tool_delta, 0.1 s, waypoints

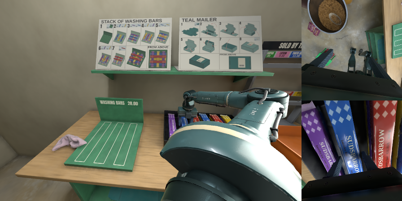R 231 441 542, 1 100 1, 99 0 -13, 59. L -454 146 -53, 0 100 0, 57 0 82, 110. Base. Head -55 26. Camera 507, 0 44 90, 100 0 0

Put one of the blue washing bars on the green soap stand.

R500500500500500499460 B500500500 E503500
